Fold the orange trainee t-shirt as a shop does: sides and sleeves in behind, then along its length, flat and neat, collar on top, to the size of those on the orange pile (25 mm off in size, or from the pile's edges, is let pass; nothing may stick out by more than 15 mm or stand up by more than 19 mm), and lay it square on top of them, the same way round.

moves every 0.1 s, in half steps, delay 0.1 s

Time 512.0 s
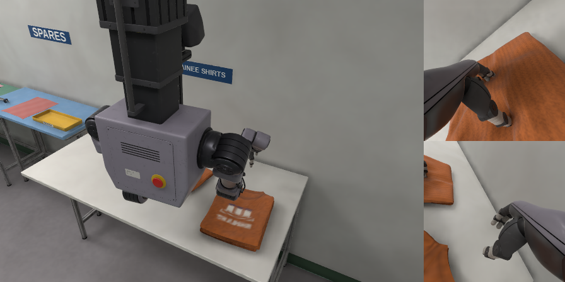C532 R551729575501600503483497599054t515512624i524581625m505581626r486581622l465582609e519693480 L455766586500600502458502409096t517508623i526394624m505394625r484394622l460399604e425705486

Li500497499
Lt498499500m500504500
hold
Lr500500501
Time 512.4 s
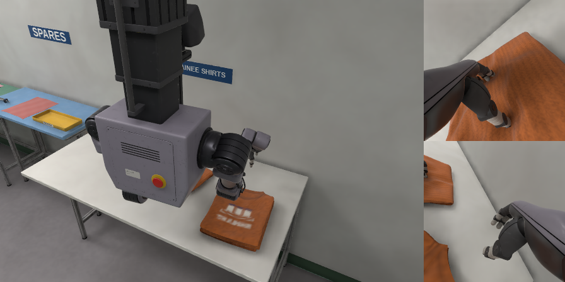C532 R551729575501600503483497599054t515512624i524581625m505581626r486581622l465582609e519693480 L455766586500600502457502410096t516508623i526392623m505394625r484394622l460399604e425705487

Lm500503501
Li500501500
L500506494t498496501i500504501m500507501r500503500l500501500
R500506500 L500490494494502500500i499505502r500504500
R500510500 L498474494i499506502m500508501r500505500
R501510502 L498462501t500499500i500503501m500504501r500501500
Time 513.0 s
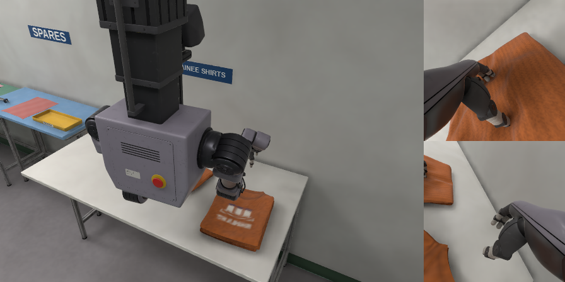C532 R551730575501600503483497599054t515512624i524581625m505581626r486581622l465582609e519693480 L456765585500600500456500410094t514506624i526395625m505399625r484397622l461403606e425705487

R501510502 L504456505498502501500t501501501i500504500m500502500r500502500l500499500
R500512504 L514454509498508501500m500499500
R500514504500502500500 L522454517500514500500t501496500i500503500m500502499r500502500l501503501
R499514503 L532456526500518500500t501496500i500505500m500503500r500504500l501503501
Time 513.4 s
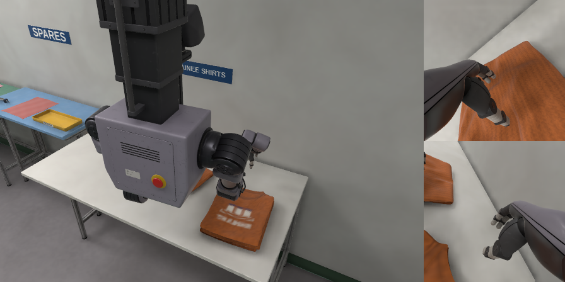C532 R551732575501600503483497599054t515512624i524581625m505581626r486581622l465582609e519693480 L457755586500600499453499412091t515507625i525400625m505401626r484399622l461402606e427705489

R497514503500502500500 L540460530500522500500t500495500i499506501m500504500r501507500l501504502
R498514505500504500500 L545462532501524497500t500497500i499506500m500505500r501509500l501505502
R498512505t500501500m500499500r500499500 L544470530501522497500t500494500i500505500m500505500r501510500l502507503
R497514503500502500500 L544476530502520499500t500491500m500505500r500504500l501507502
